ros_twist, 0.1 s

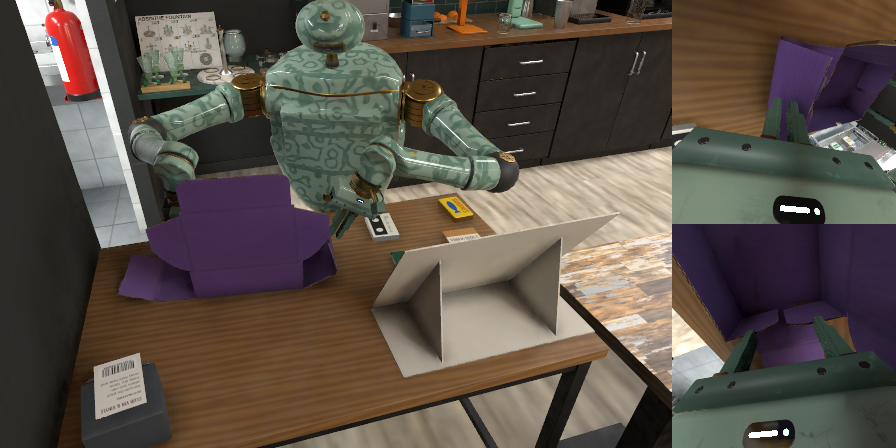R 578 -249 91, 3 0 -100, 95 30 3, 78. L 482 67 100, 13 -46 -88, 25 -84 48, 10. Base. Camera 1403 230 739, -82 -15 -55, -17 99 -1

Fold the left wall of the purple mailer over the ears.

right_twist: {linear: {x: 0.000, y: 0.000, z: 0.000}, angular: {x: 0.00, y: 0.00, z: 0.00}}
right_gripper: {position: 0.079}
left_twist: {linear: {x: 0.047, y: -0.146, z: 0.022}, angular: {x: -0.19, y: -0.19, z: 0.09}}
left_gripper: {position: 0.027}
cmd_vel: {linear: {x: 0.000, y: 0.000}, angular: {z: 0.00}}
